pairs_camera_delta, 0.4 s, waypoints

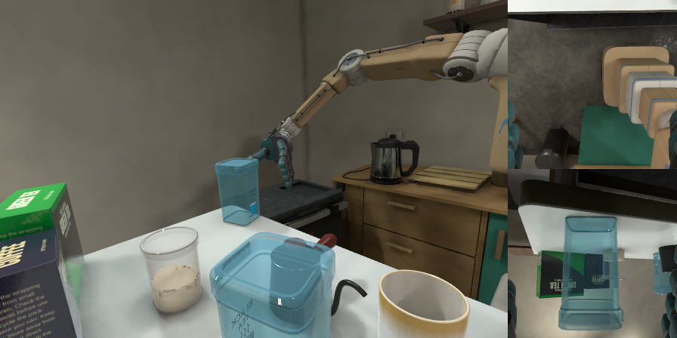R 28 6 899, -44 64 -63, 85 6 -53, 156, tips 0 -96 181, 43 93 184, 14 93 184, -14 93 184, -43 93 184. L 738 -139 90, 7 97 23, -64 -13 75, 156, tips 0 97 180, 43 -93 183, 14 -93 183, -14 -93 183, -43 -93 183. Camera 1211, -7 -97 -23

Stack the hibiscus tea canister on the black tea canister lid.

R: position x=-29 y=+18 z=-41 grip=-21 thumb thumb_x=+0 thumb_y=+14 thumb_z=+0 index index_x=+0 index_y=-16 index_z=-1 middle middle_x=+0 middle_y=-16 middle_z=-1 ring ring_x=+0 ring_y=-16 ring_z=-1 little little_x=+0 little_y=-16 little_z=-1 | L: position x=+0 y=+0 z=+0 rotation rx=+0.0 ry=+0.0 rz=+0.1
